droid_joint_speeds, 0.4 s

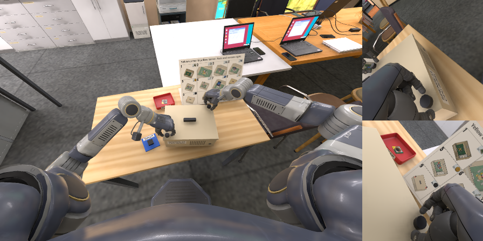R joints 52 80 -102 90 73 -42 12, 546 -177 129, -1 0 -100, 84 53 -1, 19, tips 15 23 124, 15 71 125, 6 43 73, -10 41 63, -22 40 57. L joints 51 46 -82 108 72 -80 -40, 370 60 130, 0 0 -100, -3 100 0, 18, tips 16 -23 124, 15 -70 126, 7 -43 73, -10 -41 64, -22 -40 58. Torso joints 585. Base. Head -2 57. Camera 103 -2 672, 54 -2 -84, -3 -100 0

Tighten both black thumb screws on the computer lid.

[-0.16, -0.21, 0.39, -0.64, 1.19, -0.63, -2.39, 0.81, 0.000, 0.000, 0.000, 0.000, 0.000, 0.000, 0.000, -0.001, 0.002, 0.000, 0.001, 0.003, -0.001, 0.000, 0.004, 0.36, -0.44, -0.30, 0.49, -1.16, 0.06, 1.34, 0.81, 0.000, 0.000, 0.000, 0.000, 0.000, 0.000, -0.002, -0.001, 0.002, 0.000, 0.000, 0.002, 0.000, 0.000, 0.000, 0.000, 0.000, 0.000, 0.000, 0.00, 0.00]
